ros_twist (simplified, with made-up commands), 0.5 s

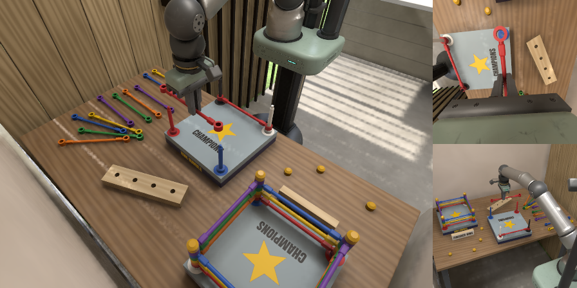R 696 139 220, 0 0 -100, 100 -6 0, 8. Base. Camera 1035 531 654, -49 -46 -74, -67 74 -2

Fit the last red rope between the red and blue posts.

twist: {linear: {x: 0.007, y: 0.019, z: -0.082}, angular: {x: 0.00, y: 0.00, z: 0.00}}
gripper: {position: 0.000}
cmd_vel: {linear: {x: 0.000, y: 0.000}, angular: {z: 0.000}}
